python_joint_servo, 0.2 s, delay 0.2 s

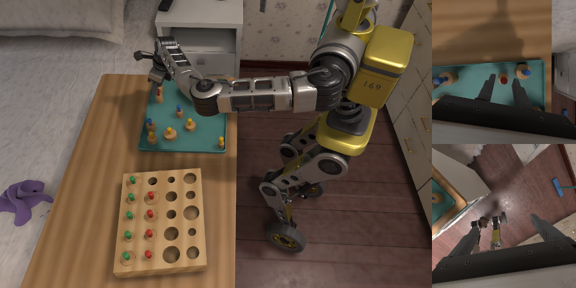R joints -25 132 30 114 124 -74 40, 379 -270 250, 0 0 -100, 0 -100 0, 110. L joints 80 28 -86 65 -111 74 -131, 622 192 82, 31 5 -95, 15 -99 0, 36. Torso joints 414. Base. Camera 13 878 923, 28 -53 -80, -89 -46 -1
right.servo_j([-0.442, 2.304, 0.532, 1.998, 2.165, -1.291, 0.698])
right.gripper.move(0.110)
left.servo_j([1.404, 0.482, -1.505, 1.142, -1.937, 1.287, -2.285])
left.gripper.move(0.036)
torso.move(0.414)
base.move(0.000, 0.000, 0.000)

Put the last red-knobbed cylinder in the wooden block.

left.servo_j([1.373, 0.470, -1.517, 1.118, -1.953, 1.247, -2.285])
